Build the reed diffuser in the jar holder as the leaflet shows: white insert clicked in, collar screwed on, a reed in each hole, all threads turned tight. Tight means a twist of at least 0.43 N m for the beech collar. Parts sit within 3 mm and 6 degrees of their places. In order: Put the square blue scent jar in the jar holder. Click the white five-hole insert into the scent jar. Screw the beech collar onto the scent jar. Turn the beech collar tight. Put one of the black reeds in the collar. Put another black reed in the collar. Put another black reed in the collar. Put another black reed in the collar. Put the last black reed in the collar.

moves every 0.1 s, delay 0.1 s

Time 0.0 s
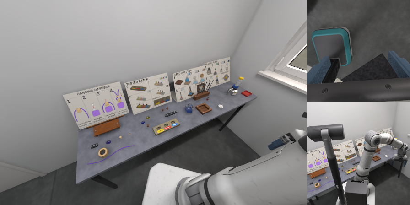C545 R650620296500600501597500476110e572519266

hold
B503500498
B512500493
B524500485
B534499476
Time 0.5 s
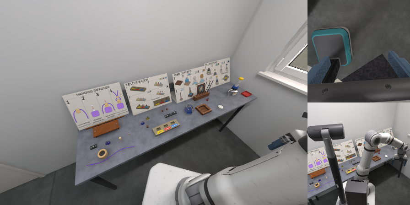C544 R650619296500600501597500476110e572519267

R501501502 B540499469
B544499465
B543498464
B539498465
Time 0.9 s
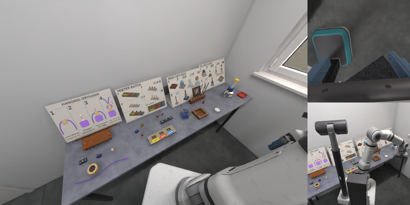C545 R650620296500600501597500476110e572519266

B530498471
B520497481
hold
hold
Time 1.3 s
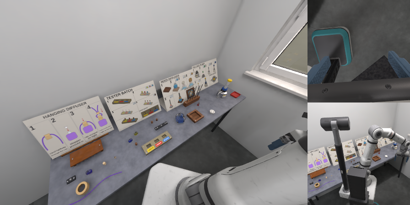C545 R650620296500600500597500476110e572519265

hold
hold
R493503510500503500486 B500500500
R484506520500506500500
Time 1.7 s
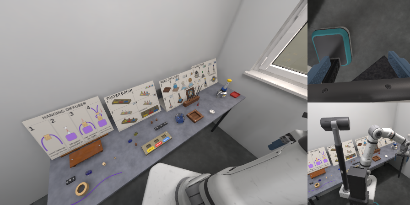C545 R649620296500600501597500476110e572519266

R476509532500509500500
R471511538500512500500
R467512541500513500500
R466512541500513500500
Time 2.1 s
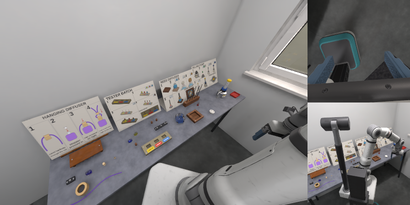C545 R639624310500600500592500462096e569519269

R465512541500513500500
R465513540501513500500
R464513539501513500500
R464512539501513501500
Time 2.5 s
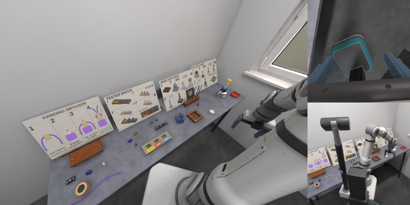C545 R624629327501600500583499445096e567519274

R463512539501513501500
R463512538501513500500
R462513537500513500500
R461513537500513500500
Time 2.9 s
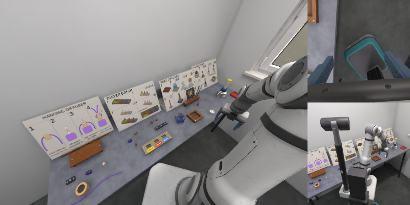C545 R606635345501600500570499428096e564521283

R461512537501513501500
R460512535501513501500
R459512534501513500500
R459513535501513500500
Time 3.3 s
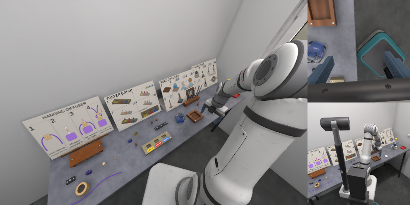C545 R591640358500600500557500418096e562523290

R459513535500513501500
R459513534500513501500
R459513534501513500500
R459514533501514500500
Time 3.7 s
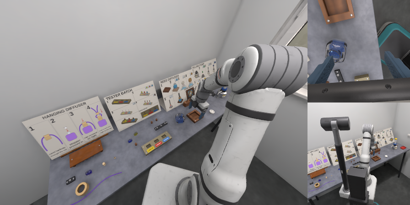C545 R573646372500600500540499408096e558527301

R460517533500514500500
R464520531500513501500
R474521522501511501500
R485519512501508500500
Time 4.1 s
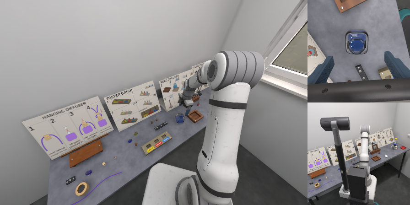C545 R556654386500600499519499402096e551535315

R494511505501504500500
hold
hold
hold
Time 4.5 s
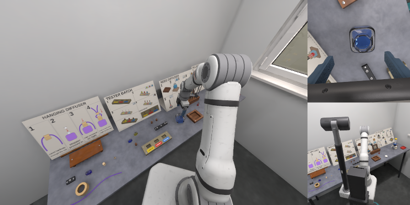C545 R554657387500600500516500401096e550537318

R503511498500501500500
R507522496500502500500
R508532494500502500500
R507536494
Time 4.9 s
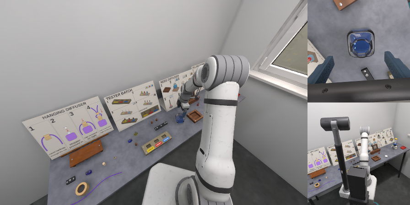C545 R556663386500600500514500401096e551538320

R504537496500501500500
R502535499
R500529500
R500522500500500500460
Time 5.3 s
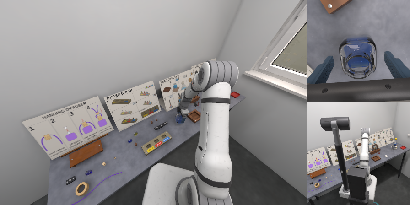C545 R558680385500600500513500401096e553547329

R500512500500500500460
R500505500500500500460
R500501500501500500460
R500500500501500500460
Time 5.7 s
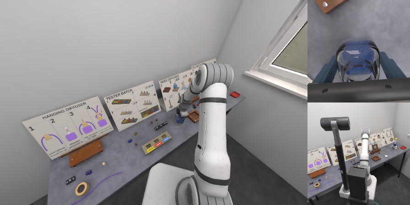C545 R558684385500600500513500401068e553549331

R500500500500500500460
R500500500500500500490
R500500500500500500490
R500500500500500500490
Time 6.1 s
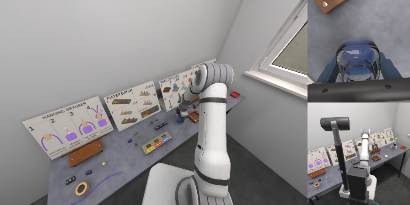C545 R558684385500600500513500401068e553549331

hold
hold
hold
R500488500
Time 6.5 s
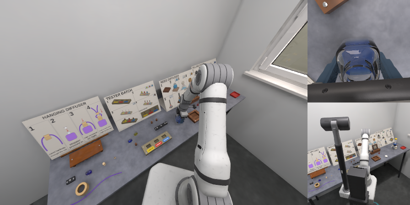C545 R558684385500600500513500401068e553549331

R502476500500499500500
R510464503500497500500
R521460507500494500500
R535468512500490500500
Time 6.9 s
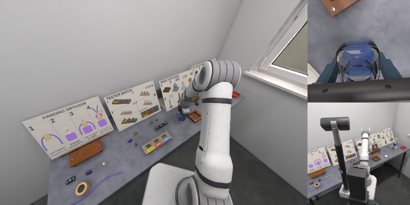C545 R561673386500600500516500401068e554545327

R544481514500487500500
R549492516500485500500
R549498516500485500500
R548503515500484500500
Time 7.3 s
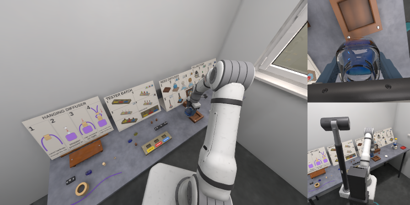C545 R579666392500600500535500406068e562544325

R544507514500484500500
R531512510500487500500
R516514505500491499500
R505509502501495499500
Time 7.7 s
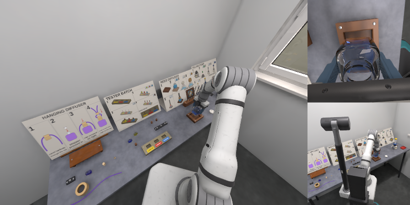C545 R595670397499600499553500415068e571551329

R501503500
R500499499500500500500
hold
hold
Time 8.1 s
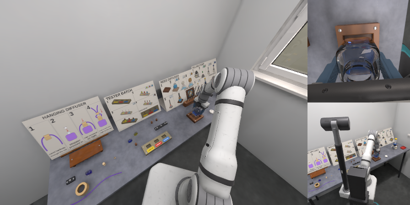C545 R596672398500600500556500417068e572553330

R499505499500501500500
R499511499500502500500
R499513499
R500511500
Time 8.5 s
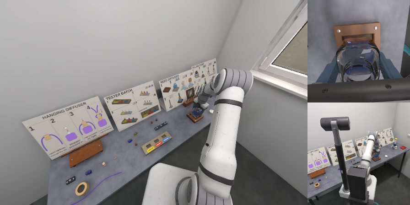C545 R596675397500600500554500416068e573554331

R500509499
R500509500
R500509500
R499508500
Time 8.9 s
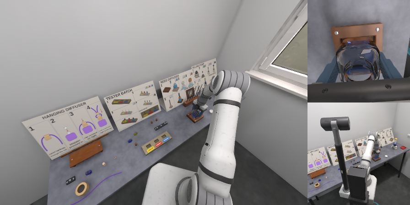C545 R596681397500600500554500416068e573558334

R499504499
hold
R500499500
hold
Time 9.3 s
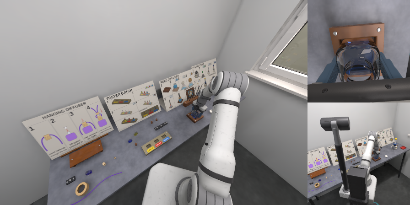C545 R595682397500600500554500416068e574558334

R500500500500500500518
hold
hold
hold
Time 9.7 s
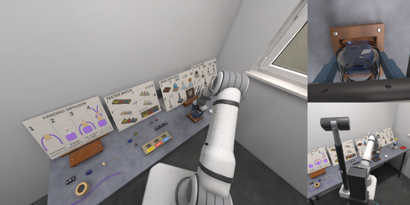C545 R596682398500600500554500416080e574558334

hold
hold
hold
hold
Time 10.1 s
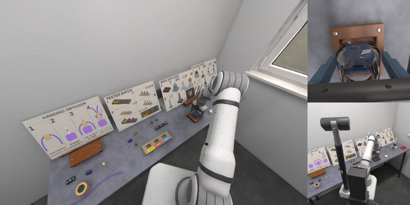C545 R595682398500600500554500416086e574559334

R500489500
R501476500
R504463501
R510459502500499500480
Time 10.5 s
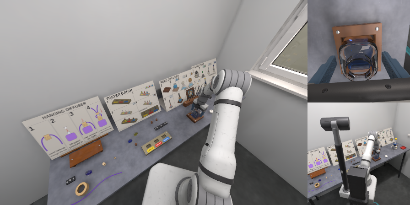C545 R596676398500600500554500416086e573556333

R526471507500497500500
R541488512500495500500
R549503515499494501500
R549508515500494500500
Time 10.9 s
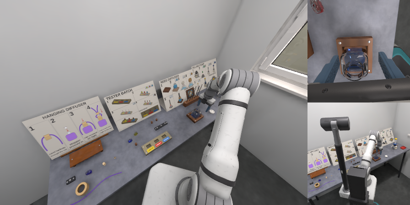C545 R611666402500600500560500420066e579557331

R548511514500494500500
R548513514500494500500
R546517514500494500500
R542519513501494499500
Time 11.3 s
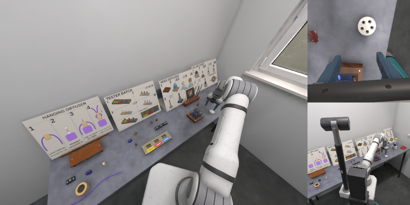C545 R629671408499600499566500425066e588568334

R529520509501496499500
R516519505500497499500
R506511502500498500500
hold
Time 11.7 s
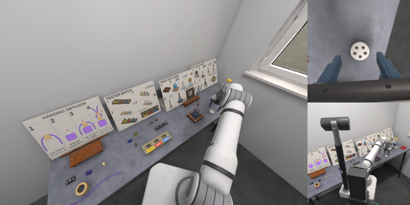C545 R639679411500600499570500429066e595583338

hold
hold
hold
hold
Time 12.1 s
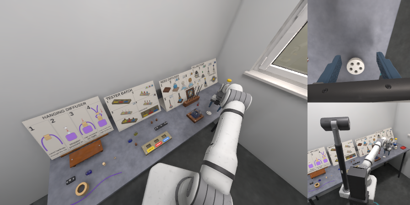C545 R640679411500600500570500429066e596584338

R499500499
R494500496500498500500
R487501493500495500500
R479501489500493500500
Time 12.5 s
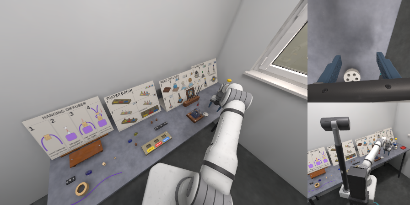C545 R638679410500600500572500430066e595582338

R476501487500492500500
R479500489500493500500
R484500492500495500500
R492500495500497500500
